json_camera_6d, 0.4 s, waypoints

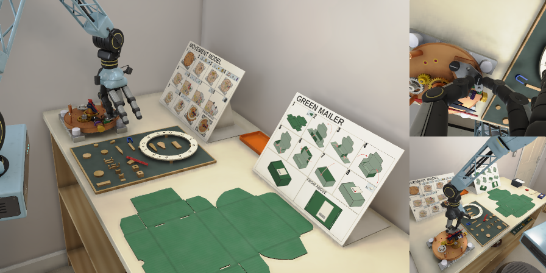R -351 -100 1668, -5 88 48, 73 36 -58, 13, tips 0 -18 175, 30 121 160, 0 18 178, -30 121 160. Base. Camera 804, 5 -88 -47
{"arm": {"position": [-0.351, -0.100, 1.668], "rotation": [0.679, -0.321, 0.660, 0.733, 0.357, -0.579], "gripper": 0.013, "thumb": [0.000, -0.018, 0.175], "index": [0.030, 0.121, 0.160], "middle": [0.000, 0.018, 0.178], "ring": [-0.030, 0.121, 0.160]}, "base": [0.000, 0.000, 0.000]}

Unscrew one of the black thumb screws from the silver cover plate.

{"arm": {"position": [-0.351, -0.098, 1.667], "rotation": [-0.113, -0.479, 0.870, 0.992, -0.012, 0.123], "gripper": 0.001, "thumb": [0.000, -0.001, 0.168], "index": [0.030, 0.109, 0.169], "middle": [0.000, -0.009, 0.165], "ring": [-0.030, 0.108, 0.169]}, "base": [0.000, 0.000, 0.000]}
